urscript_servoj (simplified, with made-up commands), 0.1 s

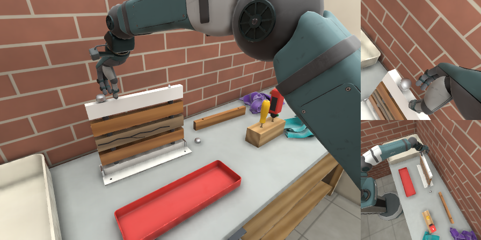R joints -17 40 57 44 0, 744 230 307, 3 1 -100, 95 30 3, 36, tips 15 21 125, 24 72 126, 6 72 125. Torso joints 616. Base. Camera 105 299 527, 79 -39 -48, -46 -89 -3
servoj([-0.3036, 0.6905, 1.0005, 0.7739, -0.0043])
rq_move(159)
set_thumb([0.015, 0.021, 0.125])
set_index([0.024, 0.072, 0.126])
set_middle([0.006, 0.072, 0.125])
set_torso([0.616])
set_base([0.000, 0.000, 0.0000])

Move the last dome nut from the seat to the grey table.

rq_move(152)
set_thumb([0.015, 0.020, 0.125])
set_index([0.024, 0.073, 0.126])
set_middle([0.006, 0.074, 0.125])
set_base([0.000, 0.000, 0.0005])
